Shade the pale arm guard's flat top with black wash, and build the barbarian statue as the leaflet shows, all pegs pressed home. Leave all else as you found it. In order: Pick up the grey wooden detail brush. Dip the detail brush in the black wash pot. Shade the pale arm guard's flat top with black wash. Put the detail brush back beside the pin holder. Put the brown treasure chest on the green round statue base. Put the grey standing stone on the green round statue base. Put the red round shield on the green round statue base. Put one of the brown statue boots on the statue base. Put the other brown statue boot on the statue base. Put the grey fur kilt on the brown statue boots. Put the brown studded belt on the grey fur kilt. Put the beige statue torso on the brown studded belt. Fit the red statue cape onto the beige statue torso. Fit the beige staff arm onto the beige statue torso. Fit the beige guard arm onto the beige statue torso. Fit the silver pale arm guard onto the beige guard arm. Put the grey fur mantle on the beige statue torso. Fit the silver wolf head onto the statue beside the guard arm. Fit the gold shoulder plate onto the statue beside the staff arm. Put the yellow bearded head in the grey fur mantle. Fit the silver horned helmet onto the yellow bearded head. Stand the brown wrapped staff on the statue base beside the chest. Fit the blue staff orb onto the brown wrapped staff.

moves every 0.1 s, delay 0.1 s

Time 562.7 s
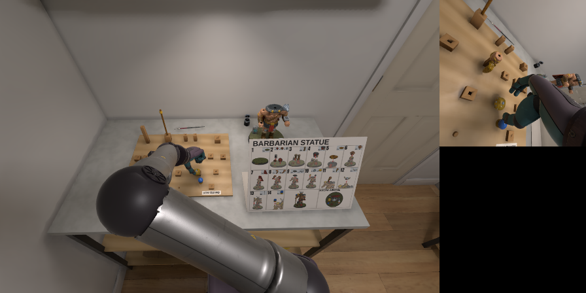C548 R475671376525597493524500597051t514511625i522583626m506571622r490540566l478539560e470564284

Rt501477498i494522498m500473458
Rt500483497i494514497m501486466
Rt500491498m501497484
Rm501498493
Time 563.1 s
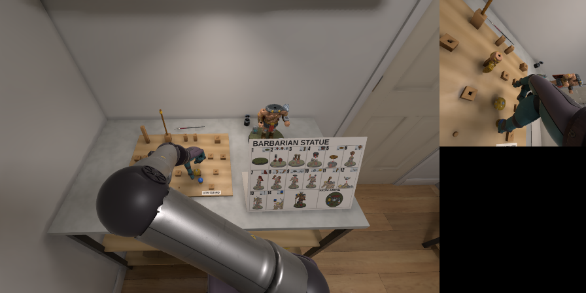C548 R475671376525597493524500597071t515489623i515605624m506544579r490540566l478539560e470564284

Rm500500495
Rt500505501i500495501m500500496
Rt500511501i500489501
Rt500514501i500488501
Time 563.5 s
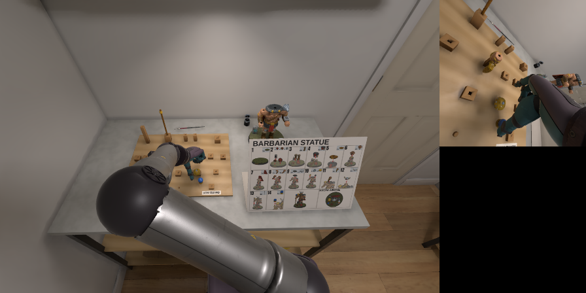C548 R475671376525597493524500597063t515493624i515599626m506543574r490540566l478539560e470564284

Rt500513500i500491500
Rt500512500i500490500
Rt500513500i500488500
Rt500507500i500489500
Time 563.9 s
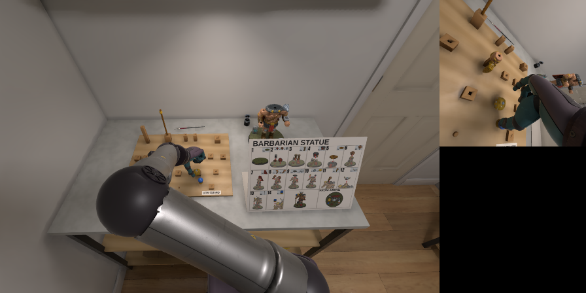C548 R475671376525597493524500597043t515507624i515587626m506543574r490540566l478539560e470564284

Rt500505500i500496500
Rt500503500i500495500
hold
Rt500503500
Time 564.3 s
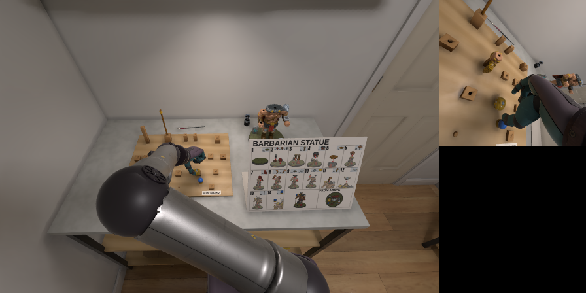C548 R475671376525597493524500597031t515515624i515578626m506543574r490540566l478539560e470564284

Rt500503500i500496500
R501500499t501509499i501490499m500500497r500501498l501501498
R501503499t500501500i500501500m500501500r500501500l501500500
R501508499i500503500m500500501r500500501
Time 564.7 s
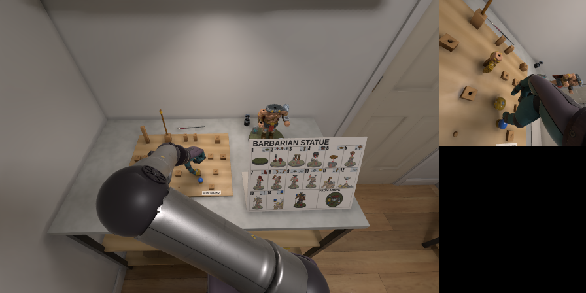C548 R475671376525597493524500597022t516520624i516571625m506543573r490540565l479539559e470564284

R501514499l500500501
R501518499501499500500
R501518499
R501515499
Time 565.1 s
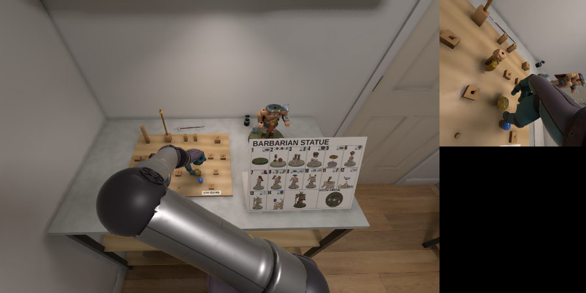C548 R475676376525597494524500597027t515517624i515576626m506543575r490540566l479539560e467568285

R501510499500500501500
R501506499
hold
hold
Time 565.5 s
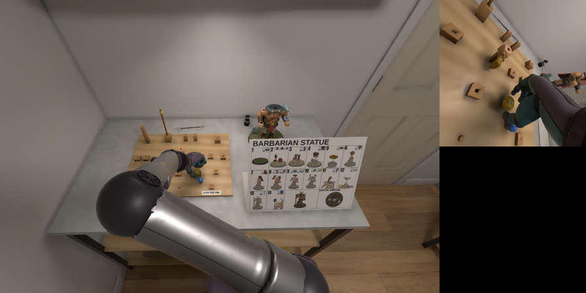C548 R475679376525597494523500597027t515517624i515576626m506543575r490540566l479539560e467570286

hold
Rt500506500i500495500
hold
Rt500506500i500495500
Rt500505500i500495500
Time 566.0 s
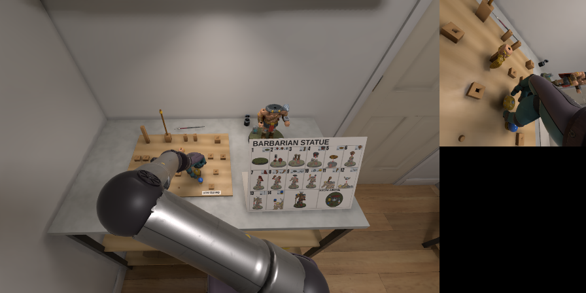C548 R475680376525597494523500597020t515523624i515572626m506543575r490540566l479539560e467570286

Rt500504500i500495500
Rt500499500i500494500
Rt500502499i500498499
Rt501509498i501491498m500500498r500500498l500500499
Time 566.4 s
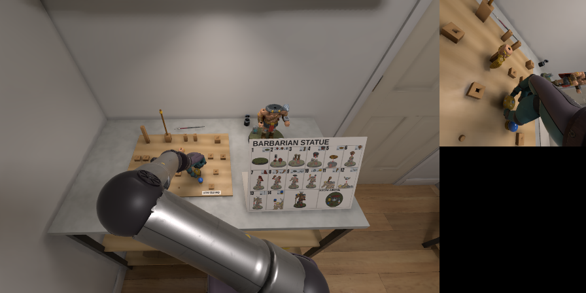C548 R475680376525597494523500597018t515523624i515568625m506543575r490540566l479539560e467570286

Rt502519496i502486496m500500497r500500497l500500497
Rt501522494i502481494m500500497l501500497
Rm500500497r500500497
Ri502480494m500500497r500500497l501501497
